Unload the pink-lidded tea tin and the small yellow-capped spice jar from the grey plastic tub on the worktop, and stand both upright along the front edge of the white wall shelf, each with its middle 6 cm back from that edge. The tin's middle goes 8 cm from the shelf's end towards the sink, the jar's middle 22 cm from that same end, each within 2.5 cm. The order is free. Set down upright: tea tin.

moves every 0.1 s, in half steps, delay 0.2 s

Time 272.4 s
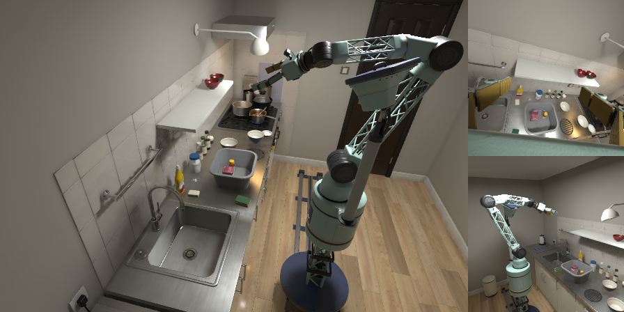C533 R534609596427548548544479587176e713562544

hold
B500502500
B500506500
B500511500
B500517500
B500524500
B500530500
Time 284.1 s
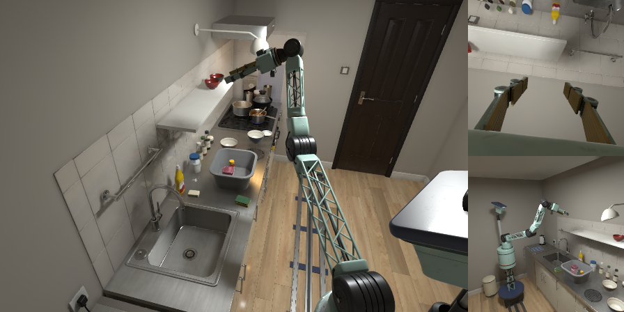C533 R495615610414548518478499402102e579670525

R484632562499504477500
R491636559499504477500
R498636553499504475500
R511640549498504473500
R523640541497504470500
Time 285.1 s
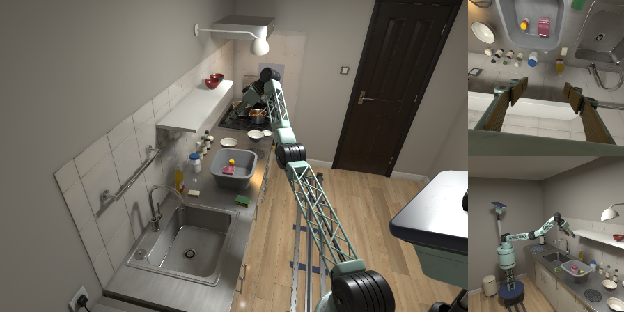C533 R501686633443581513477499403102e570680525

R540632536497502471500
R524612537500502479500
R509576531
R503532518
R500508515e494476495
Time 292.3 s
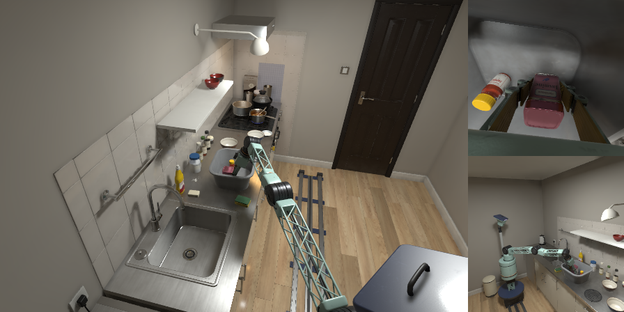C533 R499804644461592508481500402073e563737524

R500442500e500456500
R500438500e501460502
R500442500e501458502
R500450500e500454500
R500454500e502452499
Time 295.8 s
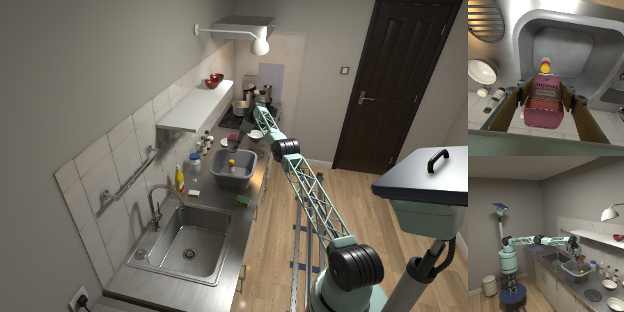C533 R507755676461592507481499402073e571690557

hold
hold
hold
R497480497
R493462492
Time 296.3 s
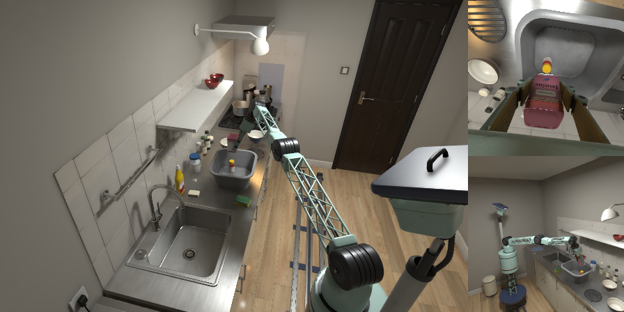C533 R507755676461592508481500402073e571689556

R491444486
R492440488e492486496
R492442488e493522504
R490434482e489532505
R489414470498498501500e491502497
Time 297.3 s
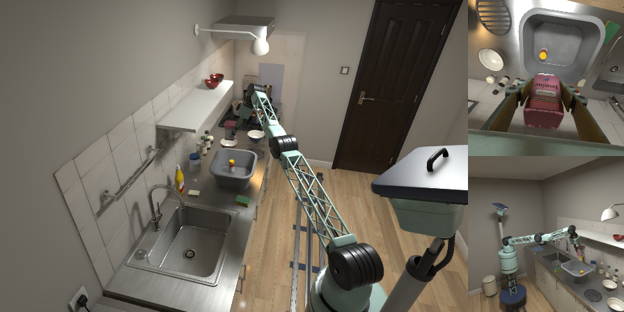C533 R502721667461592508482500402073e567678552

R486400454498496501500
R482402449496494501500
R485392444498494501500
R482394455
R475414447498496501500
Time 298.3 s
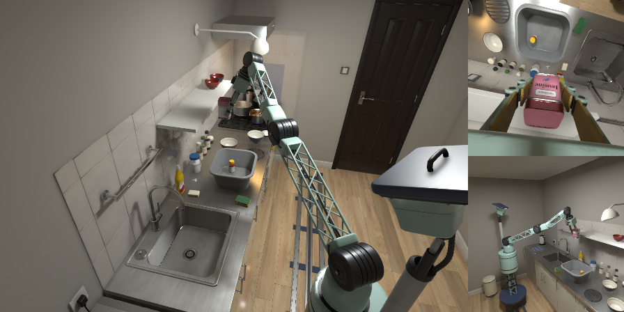C533 R491671642461592505488500401073e560648539

R432454435496494499500
R426454429
R414456447505500503500
R396504455
R399516445
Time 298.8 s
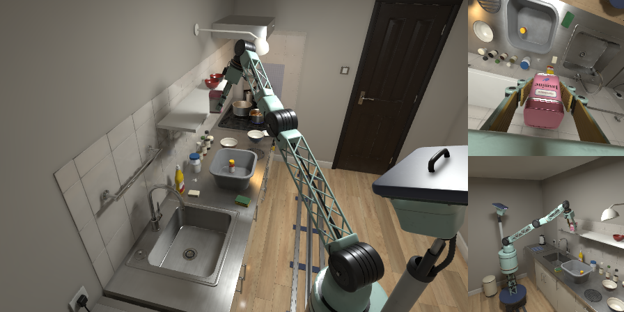C533 R477652625460592506489502401073e550642531

R403506459
R399536473
R414550481
R439542492
R459532502
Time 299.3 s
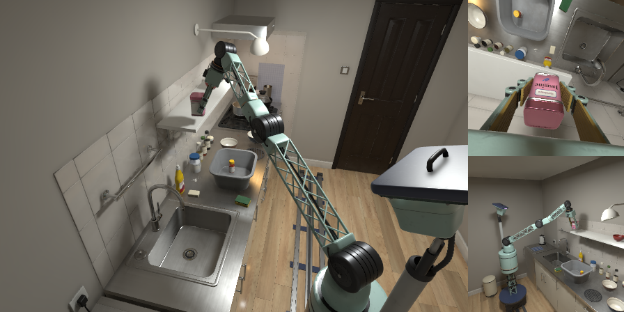C533 R451660614461592503491500400073e536643525

R471530509
R485518500
hold
R495496506503500501500
hold
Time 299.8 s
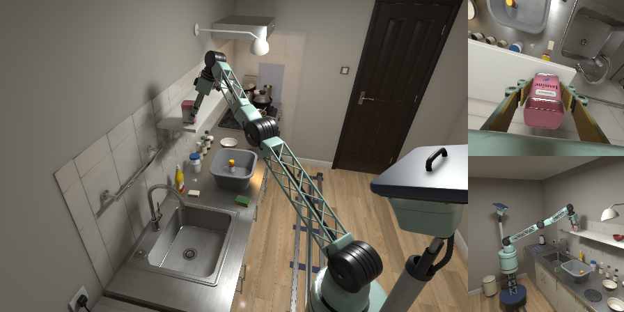C533 R443666614460592504491500400073e531650526

R507490496
hold
Re505486494
R505496494
R503488501e500502500
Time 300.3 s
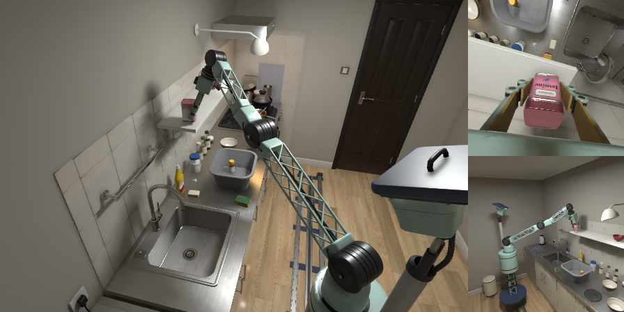C533 R442668614460592503491499400073e532647524

R497508503e498502501
R503508495e501494497
R504494501e499508503
R497510503e500506500
R499514498e501502497
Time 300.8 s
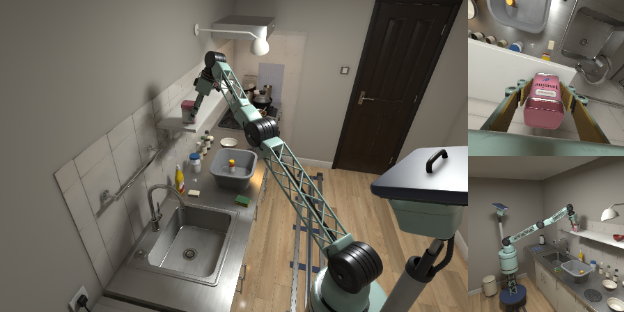C533 R443666614460592504491501400073e532648525

R502502499e500508500
R501504502e499512503
R500512500e500508500
R501508497e500508500
R499498503e500496500
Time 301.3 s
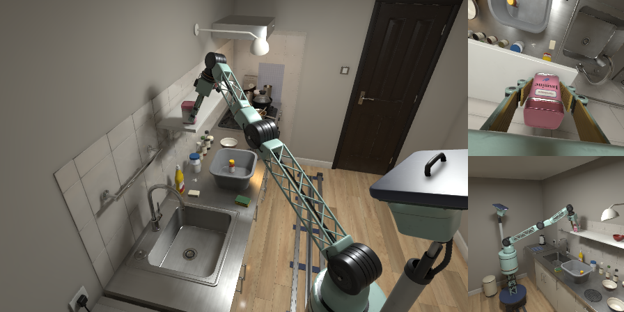C533 R443670614460592504491500400073e533650524

Re498494501
Re498498501
hold
hold
R501498497500500500535
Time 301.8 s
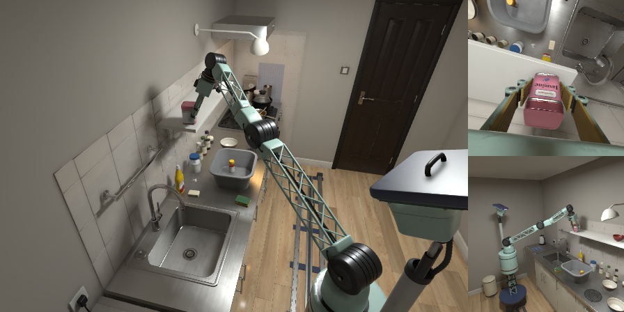C533 R443670614460592504491500400073e532650525

hold
hold
hold
hold
hold
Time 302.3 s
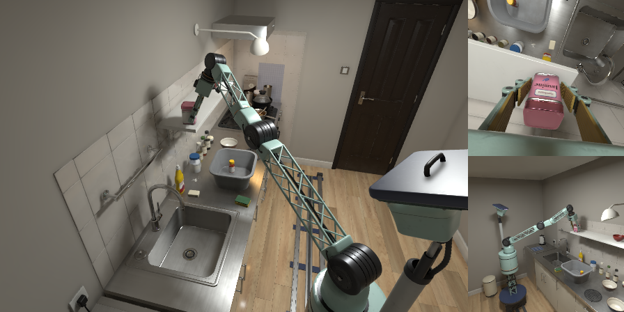C533 R443669614460592504491500400096e532650525

R506494500
R518480498
R533462498e520474498
R549446497e532456494
R565434494e542446493
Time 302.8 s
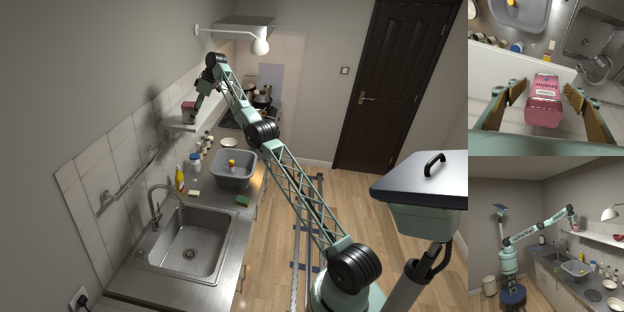C533 R445667614460592504491500400108e534649525

R577428499e545452496
R580444509e551456501
R590458520e555464508
R594480534e557480514
R590502547498502501500
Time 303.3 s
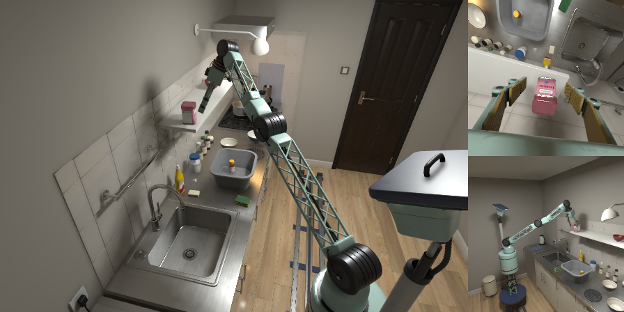C533 R463651615460591504491501400108e546638525

R582522554498504501497
R572538563
R561554567500504500491e536530535
R549564564500506500500e527544540
R537572570502506499491e520554538
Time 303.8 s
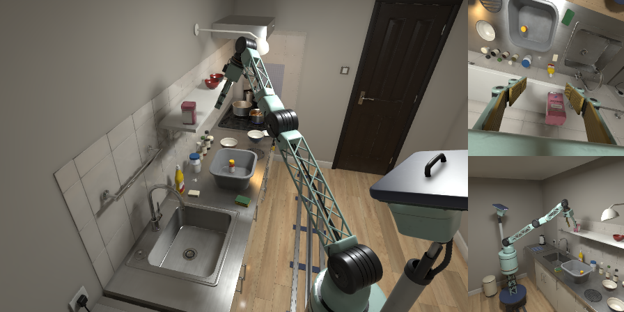C533 R484655628459591504489500401103e559640532

R527582567500506500500e518552532
R524580564501506502491e515554533
R520584565503506501500e513558534
R520588563503506501497
R521584561503506501500
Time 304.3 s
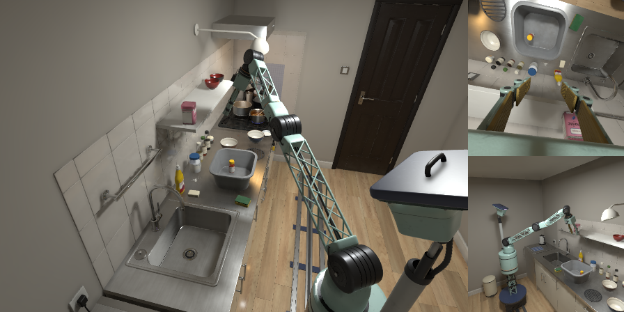C533 R493674645458591506484499401082e564653541

R523586560501506502500
R524586556501506502500
R526584557503506501500
R522590558503506501500
R522590552503506501500
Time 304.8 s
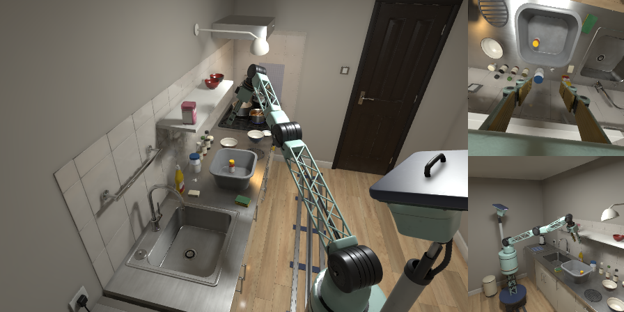C533 R499697659457590508480499402079e568666548

R526586549
R525590547
R526584538503502501500e513562523
R523570533e511566522
R514560525500502500500e510548512
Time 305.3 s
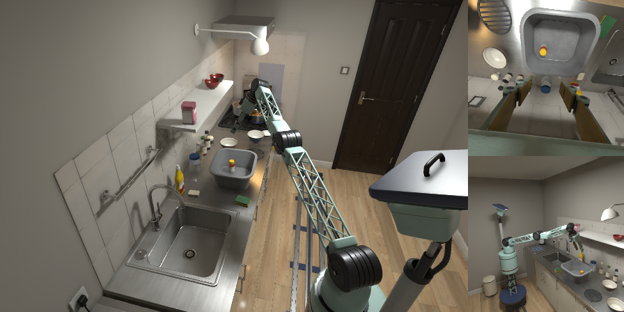C533 R506720670457590509477499403079e572680554

R508530512
R505508509502502499500e501514504
hold
hold
R499498498
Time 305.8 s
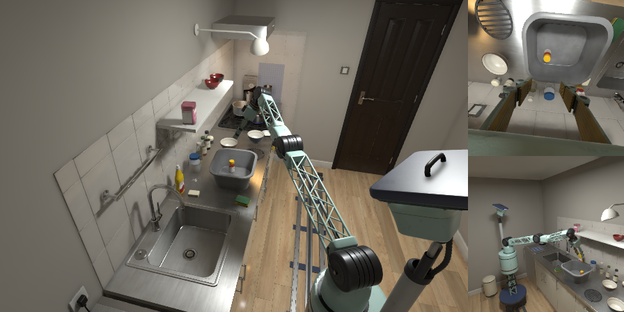C533 R509731675456589510476500403079e574687556

hold
hold
hold
R500500500
R500510500e500498500
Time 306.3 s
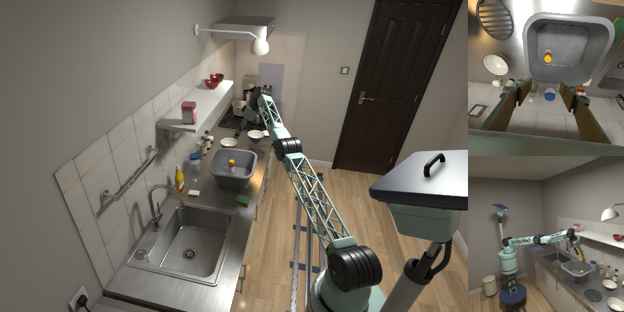C533 R509731675457589511476500403079e573688556

R500522500e501510497
R500532500e500528500
R501542502e499550503
R500550500e499568504
R499558498e499578504
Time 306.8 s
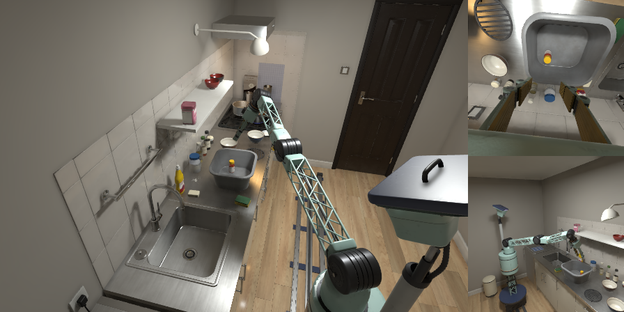C533 R509736675457590511476500403079e573693556

R498558501e499566504
R499550498e501554502
R501544497e502544499
R502548499e502542499
R500550500e500546500
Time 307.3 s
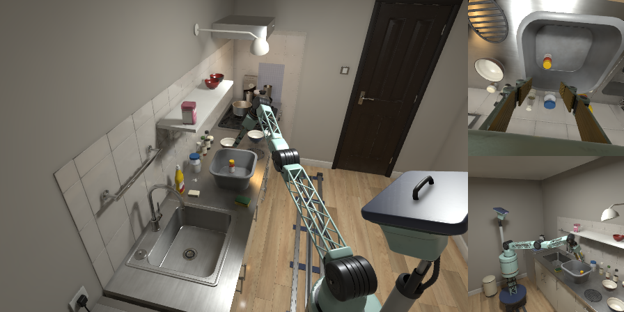C533 R509749675457589511476500403079e573711556

R502542499e500540500
R500546500e500546500
R499546498e500542500
R500548500e500548500
R500550500e500550500
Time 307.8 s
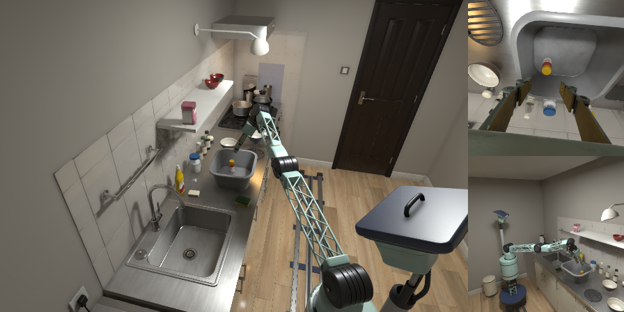C533 R509762675457589511476500403079e573722556

R500546500e500546500
R500548500e500544500
R499544498e500540500
R500540500e501528497
R500532500e502510493
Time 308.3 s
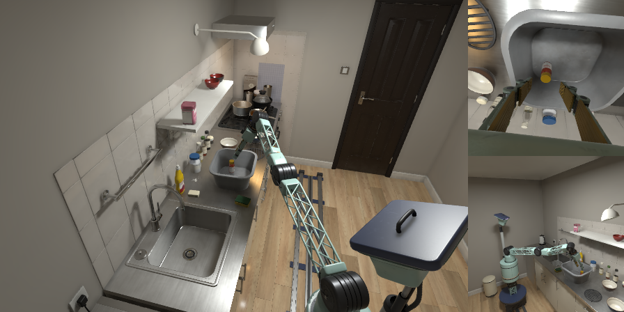C533 R509773675457589511476500403079e573732556

R502516499
hold
hold
hold
hold
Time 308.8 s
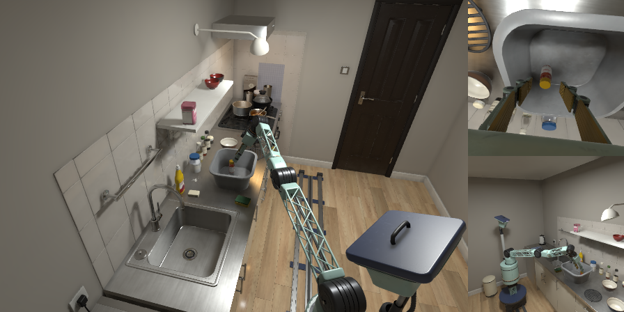C533 R509779675457589511476500403079e574737556

hold
R492518502
R483536505e490484495
R469564508e484496497
R466574504500500500484e480504498
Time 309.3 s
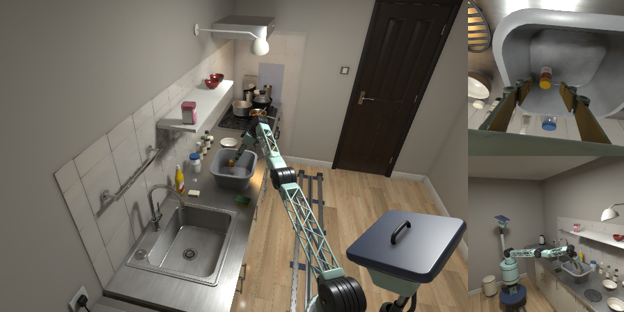C533 R508782675457589511476500403079e573736555

R464588511e479522500
R469582508502500499500e482520502
R478562509e487506500
R485542507
R494520506
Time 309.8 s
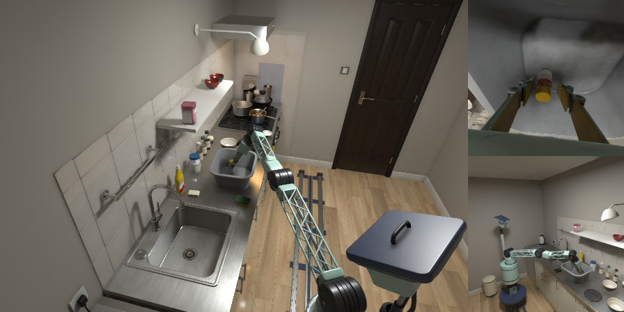C533 R500801676457590510476499403063e569740555

hold
hold
R501498502500500500464
Re500498500
Re499498498
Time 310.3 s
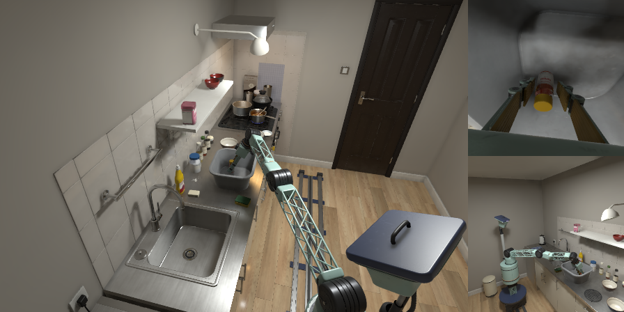C533 R499805677457590510476500403063e568740555

Re501500497
Re499500498
Re499500498
R500500500e499500496
Re501500497
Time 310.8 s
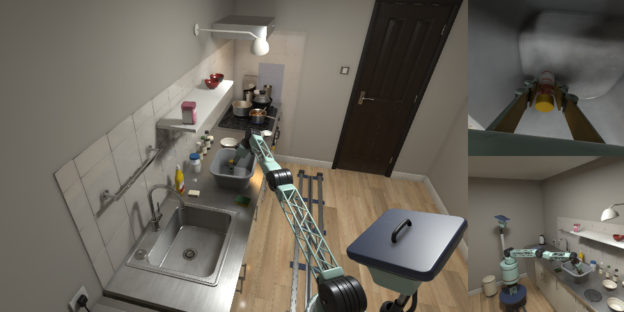C533 R499805677457590510476500403042e568740555

Re499500498
Re499498498
Re499500498
Re499500498
Re499500498
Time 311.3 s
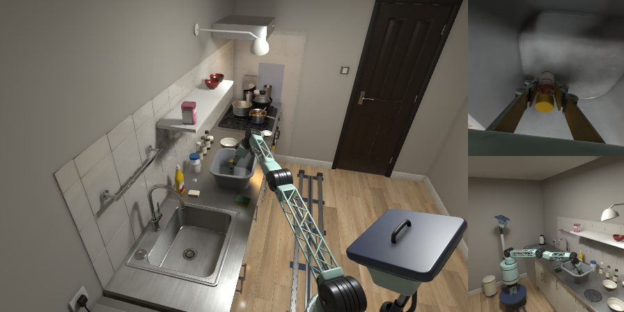C533 R499805677457590510476500403042e568740555

hold
R500496500
R500490500e500490500
R500480500e501476497
R500468500e501466497
R500464500e500462500
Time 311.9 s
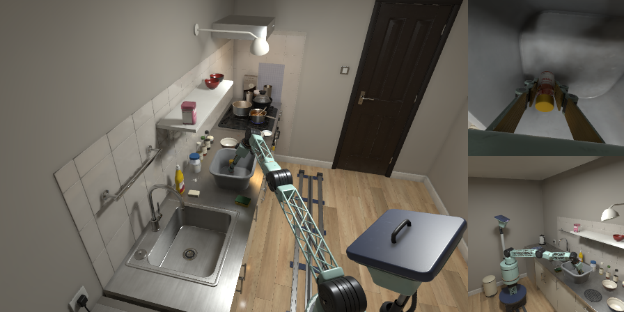C533 R499804677457590510476499403042e568738555

R500458500e500456500
R502448499e500450500
R500444500e500456500
R500438500e498462501
R500444500e500458500
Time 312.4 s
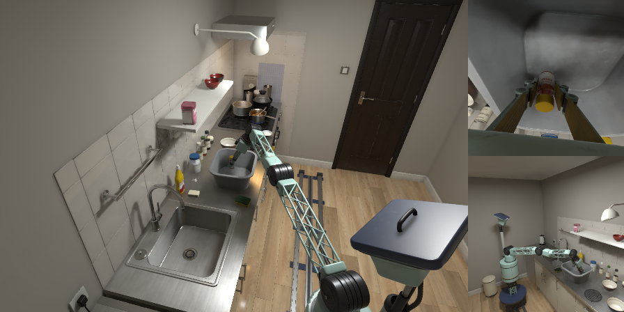C533 R499793677457590510476500403042e568727555

R500452500e500454500
R500456500e500452500
R502450499e500454500
R502450499e500452500
R500452500e500452500
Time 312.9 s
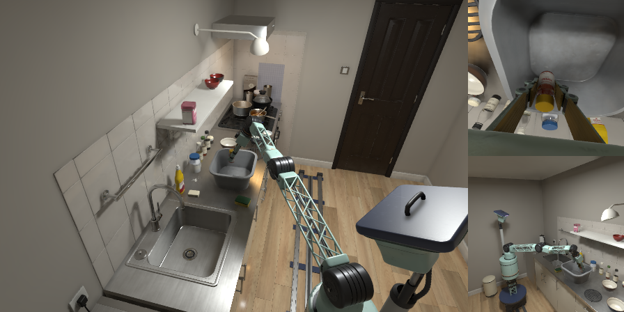C533 R499779677457590510476500403042e568715555

R500454500e500452500
R500450500e500452500
R500450500e500452500
R500450500e500452500
R500452500e500452500
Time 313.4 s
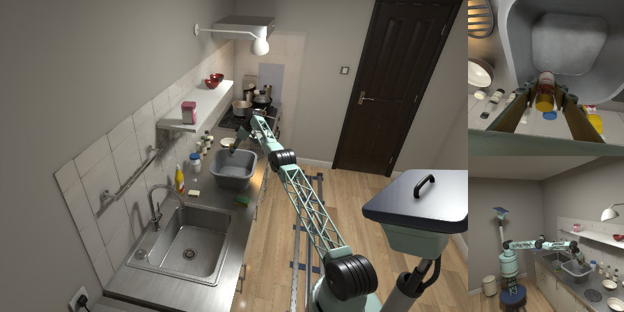C533 R499767677457590510476500403042e568703555

R500450500e500450500
R500452500e500450500
R500452500e500450500
R500454500e500450500
R500450500e500452500
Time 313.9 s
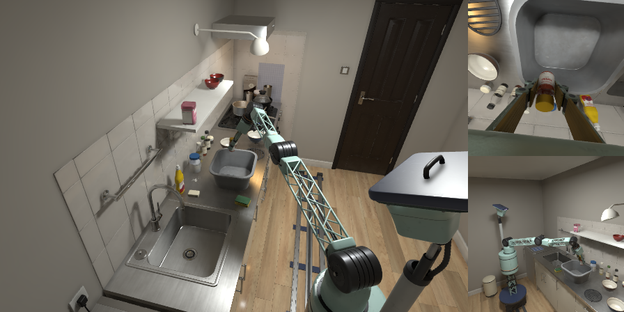C533 R499754677457590510476500403042e568690555

R500452500e500450500
R500452500e500450500
R500452500e500452500
R500450500e500452500
R500450500e500452500
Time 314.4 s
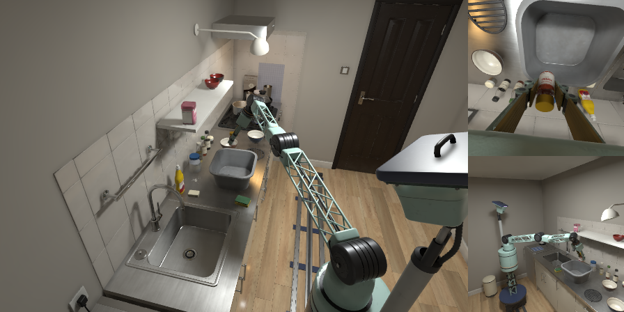C533 R499742677457590510476500403042e568678555

R500452500e500450500
R500454500e500448500
R500460500e501444497
R501468502e501448497
R501476502e501464497
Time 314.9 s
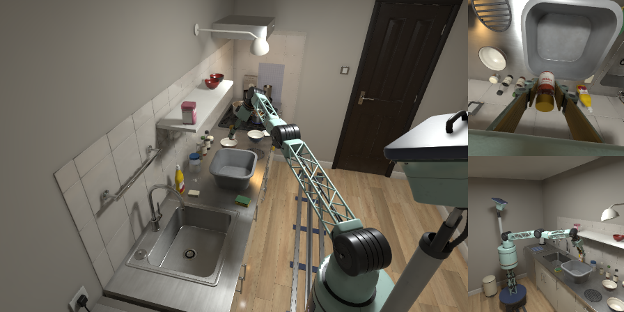C533 R499730677457590510476500403042e568665555

R501482502e501480497
hold
hold
hold
hold
